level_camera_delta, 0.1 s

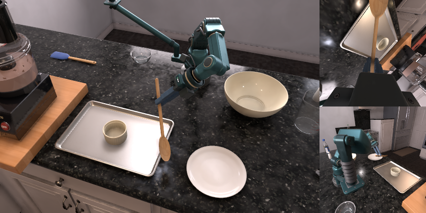R 3 610 650, -65 75 12, -73 -58 -35, 11. Camera 776, 0 70 72, 100 0 0

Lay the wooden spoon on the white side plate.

R564537473484510471489
